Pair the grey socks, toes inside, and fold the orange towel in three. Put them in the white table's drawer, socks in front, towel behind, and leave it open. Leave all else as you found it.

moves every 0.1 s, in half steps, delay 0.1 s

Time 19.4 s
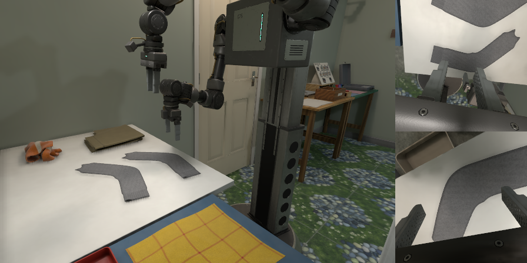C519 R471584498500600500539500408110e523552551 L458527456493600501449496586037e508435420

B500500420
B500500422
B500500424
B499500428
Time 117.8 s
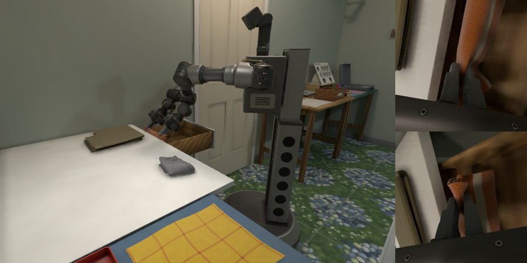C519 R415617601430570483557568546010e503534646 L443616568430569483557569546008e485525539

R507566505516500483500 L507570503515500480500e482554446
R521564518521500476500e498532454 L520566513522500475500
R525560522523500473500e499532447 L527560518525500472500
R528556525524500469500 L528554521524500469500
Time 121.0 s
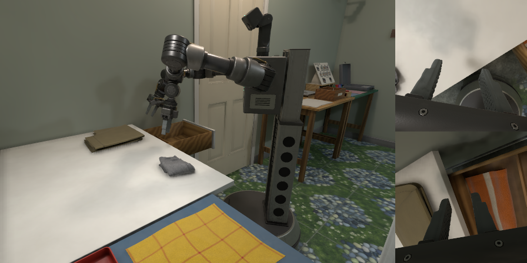C519 R421592614451587488575548545030e505524656 L461590512485597483509518598058e483491470

L509492373498454488500
L510496371498454488500
L509498378498456488500
L507498398499462491500
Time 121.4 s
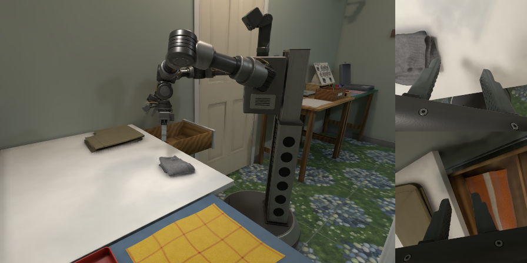C519 R421591614451587488575548545030e505524656 L463589485500598481478519596058e491492451

L506500426499472493500
L504500460498484495500
L502500486
hold
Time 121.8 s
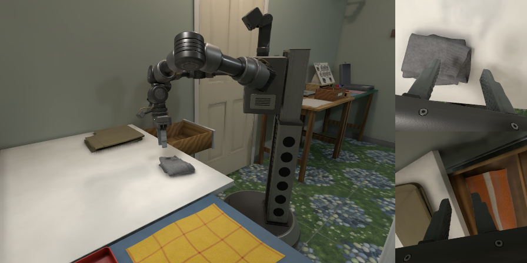C519 R421591614451587488575548546030e505524656 L464589472508598481463521590058e494494445

hold
hold
L512520497502494501503
L525538493502488501504e504518485
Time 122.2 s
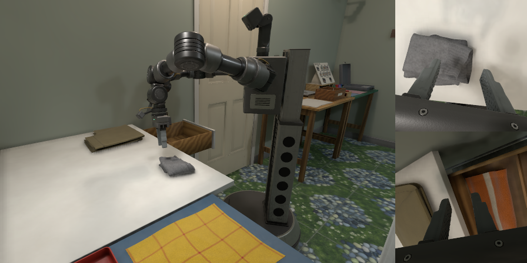C519 R421591614451587488575548545030e505524656 L464589472508598481462521590058e494495444

L525548491502488501500
L520544493502492501500
L512540497502494501500
L504534500
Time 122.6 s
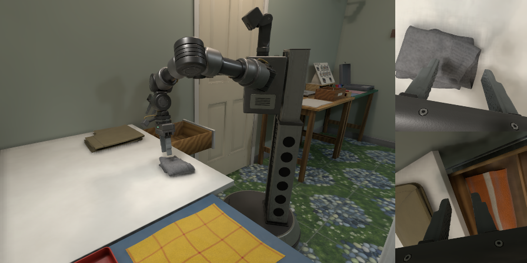C519 R421591614451587488575548546030e505523656 L469598470509598483456520587062e494500442

L500532500
L500532500
L500530500
L503526499500500500488
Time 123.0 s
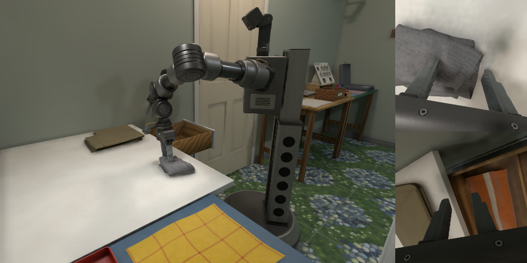C519 R421591614451587488575548545030e505523656 L469605470509598483455519587062e493504442

L504514495
L506504492500500500478
L506500487
L506500487500500500490
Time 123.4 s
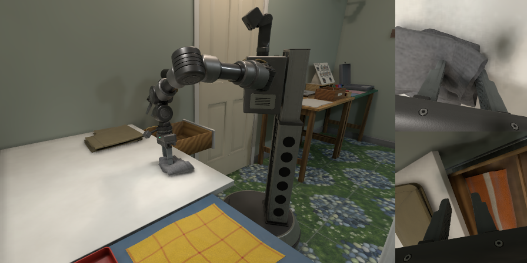C519 R421591614451587488575548545030e505523656 L470608469509598483455520587037e494505441

L507500488500500500490
L507500488499500502490
L506500485500500500490
L506500485500500500490
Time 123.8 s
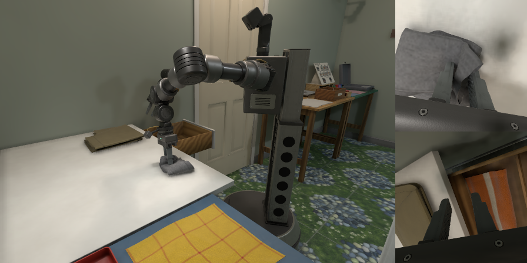C519 R421591614451587488575548545030e505523656 L471607467509598482455520587018e495505439

L506500485500500500491
L507500488500500500495
L507502490500500500495
L502502494500500500495
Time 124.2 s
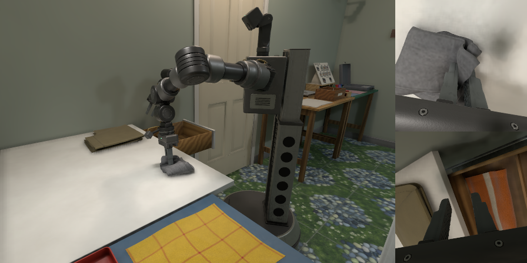C519 R421591614451587488575548545030e505523656 L472607465509598483455519587008e497505437

L502502496
L501498498502500501500
L501476498509500504500
L503452499517500507500e545476456
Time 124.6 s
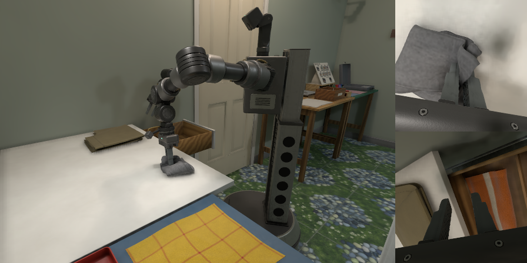C519 R421592614451587488575548545030e505523656 L472606464508598484455518587007e499504435

L504432502521500511500e560472445
L507422509521500511500e560474452
L510412526514500508500
L514410539507500503500
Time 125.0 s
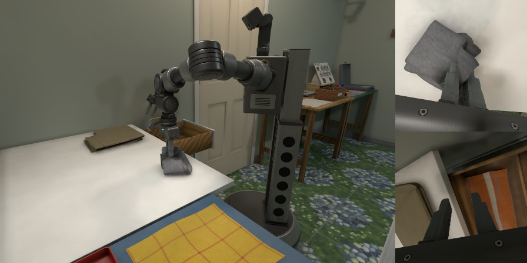C519 R421591614451587488575548546030e505524656 L473592465501600498454502589007e510498425

L513420540504500502500
R499500502 L512440533
L507466518
L504488506
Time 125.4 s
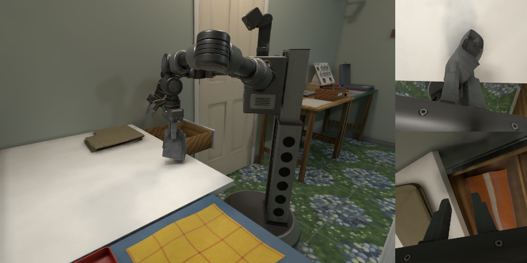C519 R421591614451587488575548545030e505523656 L476577473499600500454500589007e512492426

hold
hold
hold
hold
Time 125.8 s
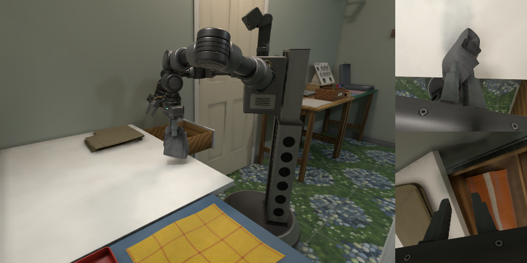C519 R420591614451587488575548546030e505523656 L476576473500600500454500589007e512492426

hold
hold
hold
L498500530501506503500
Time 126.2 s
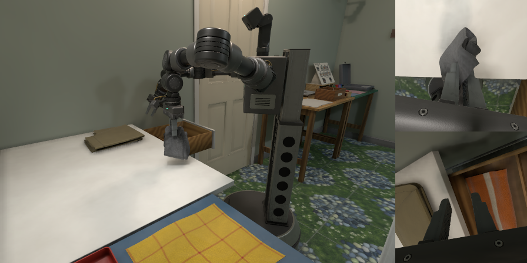C519 R420591614451587488575548546030e505523656 L476576473500600500454500589007e512492426

L497502562502512505500
L494506591503518508500e455482548
L493508603505522509500e451480559
L494506611506524511500e449480567
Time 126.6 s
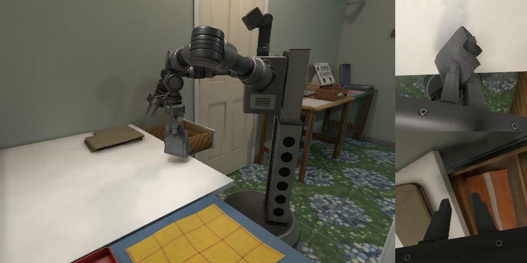C519 R420591614451587488575548546030e505523656 L475577486496600502463497593007e503489436

L495506613508522512500
L495506613506522511500
L493506612507524509500
L493506612507524509500
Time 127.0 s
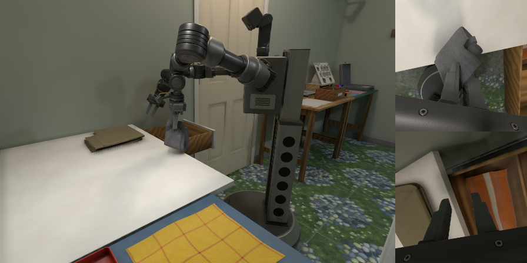C519 R420591614451587488575548546030e505523656 L474579510489599507479491597007e492487452

L494508611506522511500e458496587
L495506613506522511500e463496591
L495506613506524511500e468500591
L495506613506524511500e472506590
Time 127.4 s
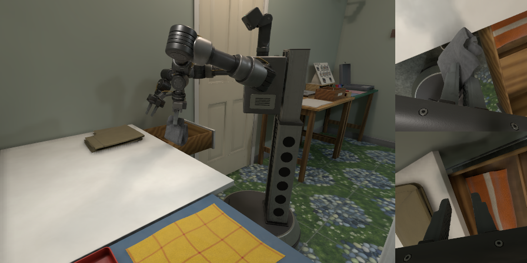C519 R420591614451587488575548546030e505524656 L472580533483598513495486599007e484487471

L493508612506524511500e477508590
L494514611506526511500e479514589
L495520609504528511500e483520591
L496532605503530512500e486530590
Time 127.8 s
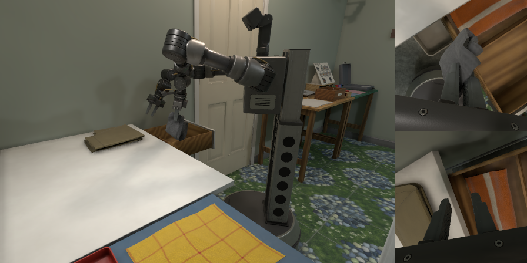C519 R420591614451587488575548545030e505523656 L471583556479596520514483598007e480489491

L499542600502532512500e489538587
L499556593500536511500e491548583
L498566586496540509500
L500578576493542510500
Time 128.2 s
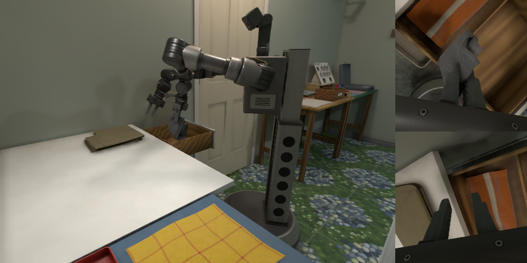C519 R420591614451587488575548545030e505523656 L470592577477594525538485591007e478498509

L500584570493542510500
L503586564493540510500
L503584560493536510500
L507578549497526507500e513556560
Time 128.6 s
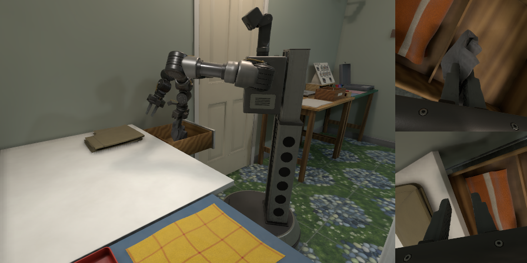C519 R420591614451587488575548545030e505523656 L471610591479594526563493577007e479512524

L514570539498516506500
L520564528
L524562525
L528556525e513566521
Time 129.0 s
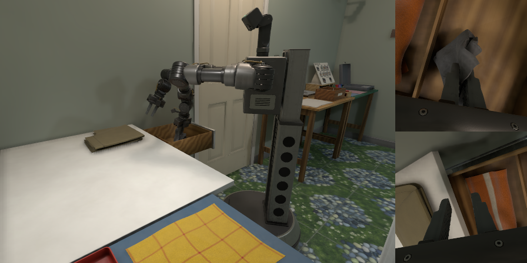C519 R420591614451587488575548545030e505524656 L474624599478594526571496571007e482523533

L531550529500502500500e515562522
L532544531e518558523
L534542532e521562522
L532538531
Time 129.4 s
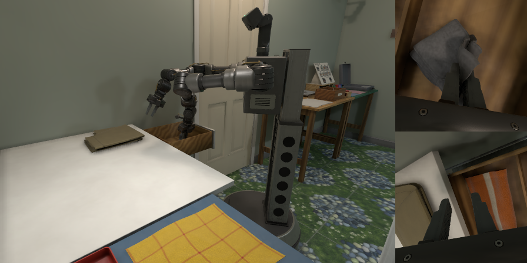C519 R420591614451587488575548545030e505523656 L480634606479594526571496570007e486536538

L530536526500500500508e522548520
L520520519
L514506513500500500523
L511498511
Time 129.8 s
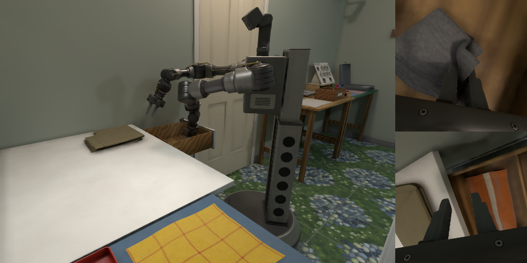C519 R420591614451587488575548545030e505523656 L485640611479594526571496570022e489542541

L512494512500500500515
L514488513
L516480509
L516462498
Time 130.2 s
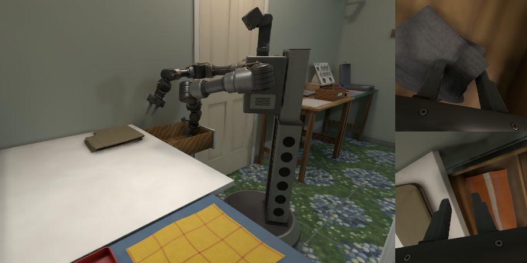C519 R420591614451587488575548545030e505523656 L488638613479594526571496570044e490541543

L515444485
L516424474
L515412465
L509406458
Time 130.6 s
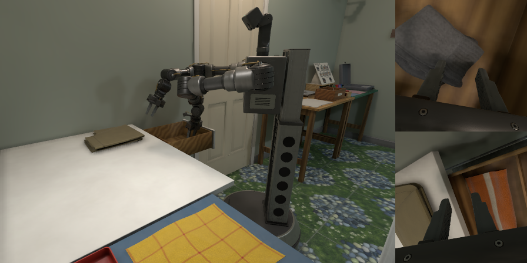C519 R420591614451587488575548545030e505523656 L492626610479594527571496570044e486531539

L503404453
L499404452e478422460
L497406451e483418458
L497408451
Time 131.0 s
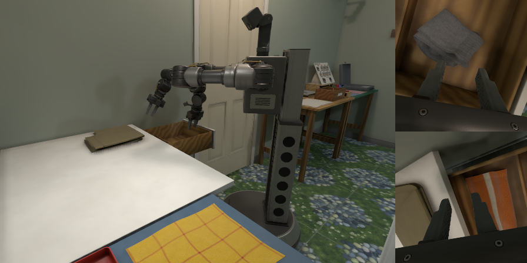C519 R420591614451587488575548545030e505524656 L492606600478594527571496570044e481516531

L498410454
L498422460
L498444469
L499468482
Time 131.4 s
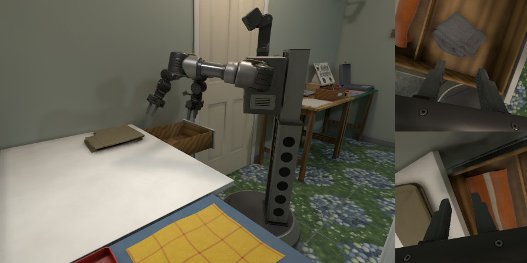C519 R421591614451587488575548546030e505524656 L492589591478594527571496570044e480503522

hold
hold
hold
hold
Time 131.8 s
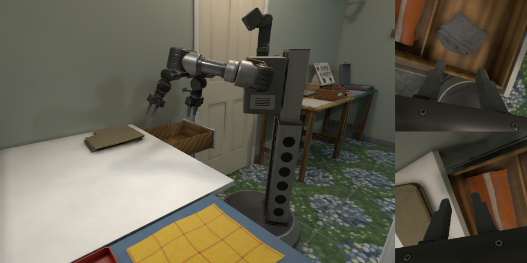C519 R420591614451587488575548545030e505524656 L492586590479594526571496570044e480502521

hold
hold
hold
hold
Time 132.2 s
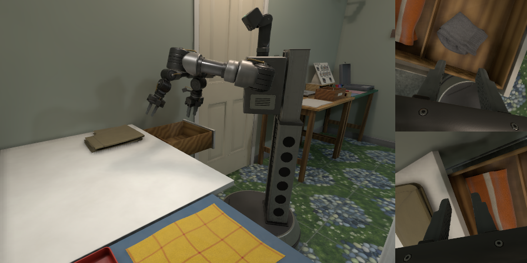C519 R420591614451587488575548545030e505524656 L492587590479594526571496570044e480502521

hold
hold
hold
